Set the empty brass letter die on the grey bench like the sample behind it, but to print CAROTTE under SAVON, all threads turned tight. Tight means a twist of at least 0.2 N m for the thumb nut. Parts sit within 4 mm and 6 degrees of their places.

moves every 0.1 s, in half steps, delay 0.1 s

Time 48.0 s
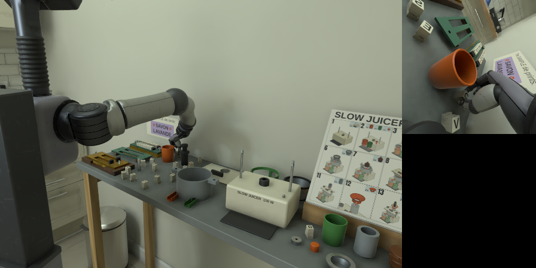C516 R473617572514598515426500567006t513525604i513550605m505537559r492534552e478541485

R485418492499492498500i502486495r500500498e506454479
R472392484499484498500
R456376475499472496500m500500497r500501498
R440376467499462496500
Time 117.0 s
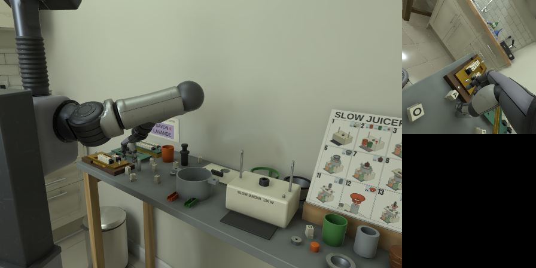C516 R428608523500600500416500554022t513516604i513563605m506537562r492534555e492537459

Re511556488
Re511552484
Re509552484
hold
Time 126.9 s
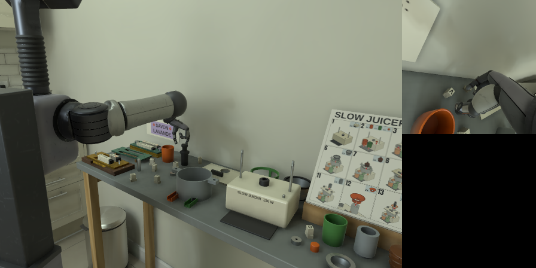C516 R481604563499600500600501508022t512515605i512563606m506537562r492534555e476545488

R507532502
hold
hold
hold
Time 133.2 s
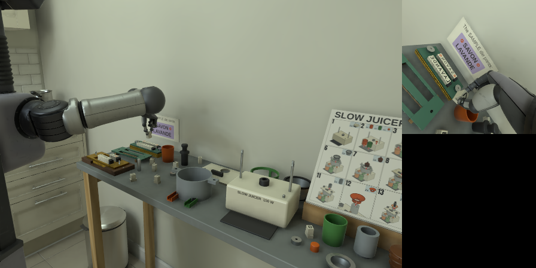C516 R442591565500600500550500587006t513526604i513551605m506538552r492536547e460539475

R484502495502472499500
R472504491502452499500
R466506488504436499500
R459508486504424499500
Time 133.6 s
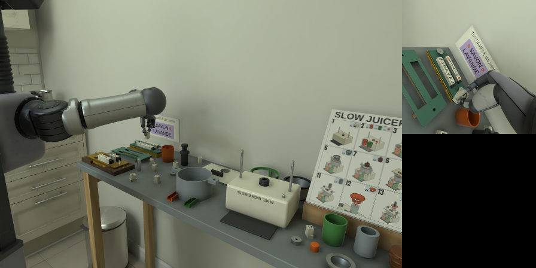C516 R438592564500600501527499596006t513526604i513551605m506538552r492536547e461539472

R457510485506416500500e513518475
R454510484506414500500e511524477
R456510483507412502500
R457510485505412503500
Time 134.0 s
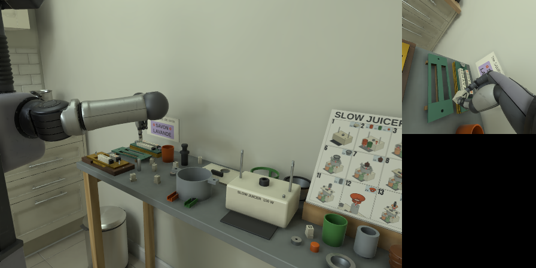C516 R430594561499600504476496597006t513526604i513551605m506538552r492536547e463543468

R457510485505412503500
R455510486505412503500
R455510486506412504500e491536530
R455510486504412505500e483536544
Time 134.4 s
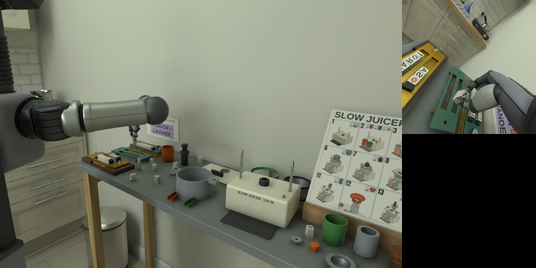C516 R423596559494600505430493571006t513526604i513551605m506538552r492536547e463547471

R455510486504412505500e477532552
R455510486502412506500e470526561
R455510486502412506500e463526565
R455510486502412506500
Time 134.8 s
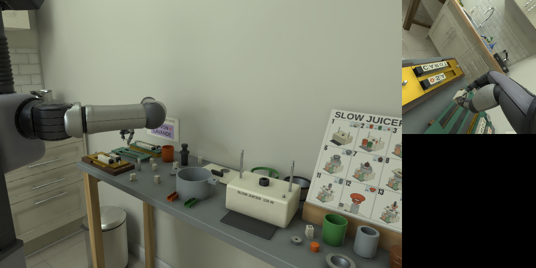C516 R415598556489599502404489525006t513526604i513551605m506538552r492536547e458552480

R453510486502412506500
R453510486499412504500
R455510486499412504500
R455510486497412505500
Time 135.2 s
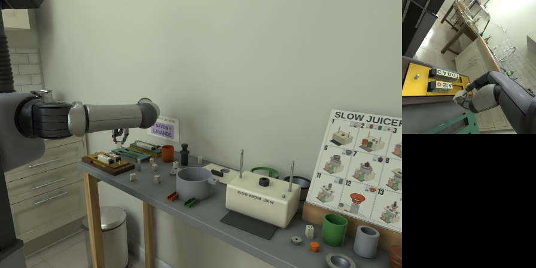C516 R407600553486599495405485472006t513526604i513551605m506538552r492536547e448555493

R455512486497414503500
R458516487497418503500e419512559
R461522490498428501500e424508549
R474532492498452501500e445508531
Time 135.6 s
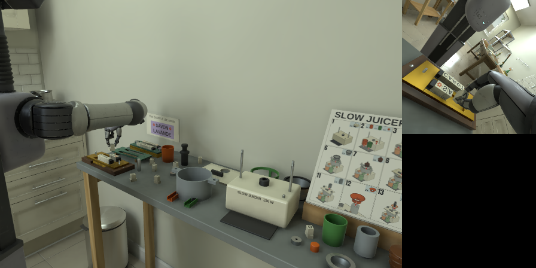C516 R400603551488598487431482430006t513526604i513551605m506538552r492536547e434556504

R485536494e468506519
R497528497500494500500
R499514498
hold
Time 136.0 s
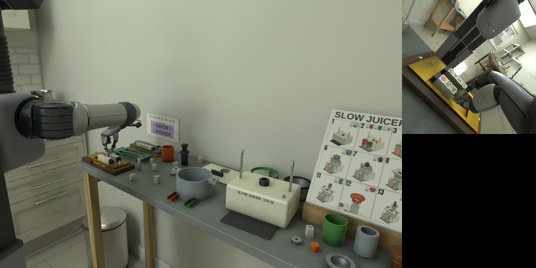C516 R399608551490598485438482423006t513526604i513551605m506538552r492536547e430557506

hold
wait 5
R499500496
R502504493502502499500
R504506492503504501500
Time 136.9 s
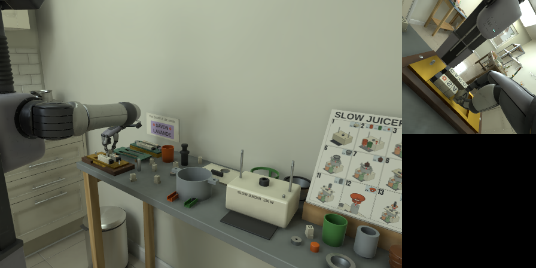C516 R399609550490598486438482424006t513526604i513551605m506538552r492536547e430557506

R504508492
R501506496
R500504500
R501502502
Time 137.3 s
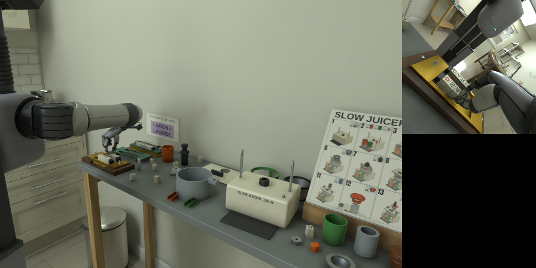C516 R400610550489598487437482424006t513526604i513551605m506538552r492536547e432558505

R501500502501500497500
R498500501505500496500
R497500497512500492500
R494502494516500486500
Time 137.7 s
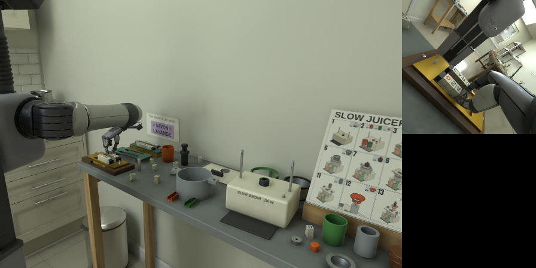C516 R400611550491599489437486424006t513526604i513551605m506538552r492536547e433557505

R495502491520500485500
R493504492518502485500
R496506493513502489500
R496508495
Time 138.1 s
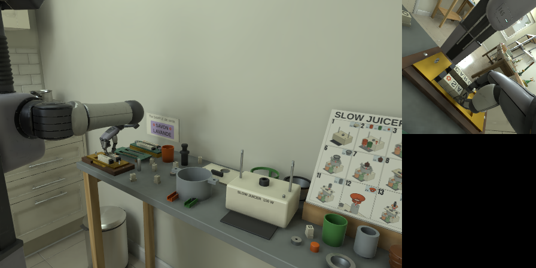C516 R399611549499600500436500424006t513526604i513551605m506538552r492536547e438554502

hold
hold
R497500499
hold
Rt502514496i502487496
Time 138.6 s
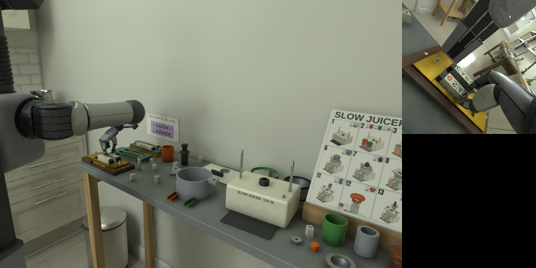C516 R399612549500600501435501424006t513526604i513551605m506538552r492536547e438554502

Rt502512496i502489496
Rt501505499i501495499
Rt500499500i500501500
Rt500498500i500502500
Rt500497500i500503500
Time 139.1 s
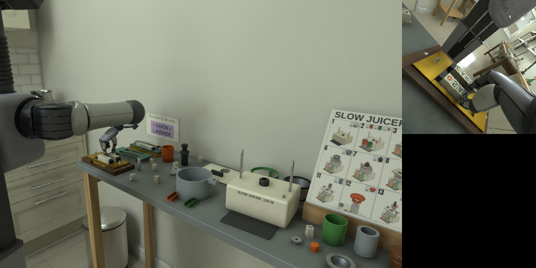C516 R399612549500600501435501424008t513524604i513553605m506538552r492536547e438554502

hold
Ri500502500m500500501
Ri500502500m500499504r500499504
Rt500498500i500502500m500498506
R499482498t500493500i500508500m500499506r500499505
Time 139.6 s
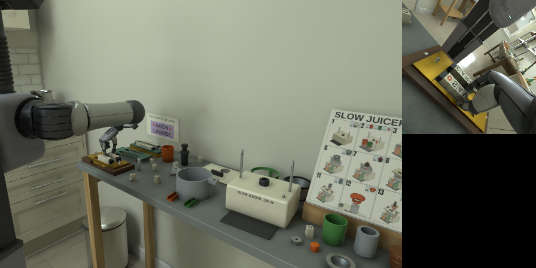C516 R399612549500600501435501424012t513522604i513556605m506537555r492535549e438554502

R502462499500502500500i500509500m500500505r500499504
R527444499503520503500i499507500m500500504r500499504
R561434500506542504500i500502500e558476453
R595428500509564508500e580478429
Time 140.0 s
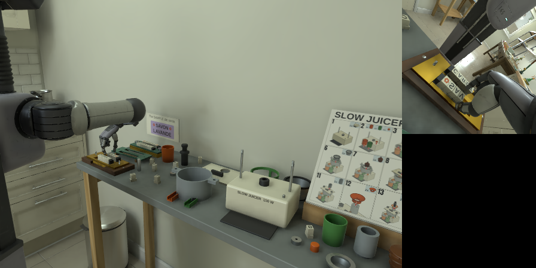C516 R402606549500600502431501428022t513516604i513564605m506536561r492534555e443551498

R613424502511574507500i500499500e579476416
R618428500511580507500e574476412
R619436502512582504500e564482409
R617452503511582503500
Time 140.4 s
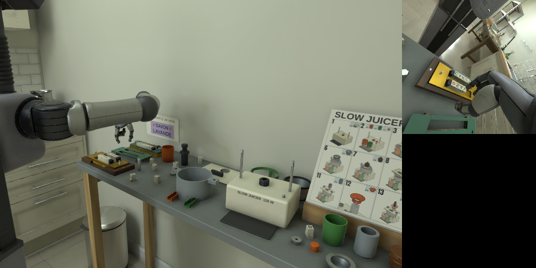C516 R422593550498600509406501466022t513515604i513563605m506536562r492534555e456547483

R617468503513582502500
R617482503513582500500
R617492503514582497500
R617496503513582496500
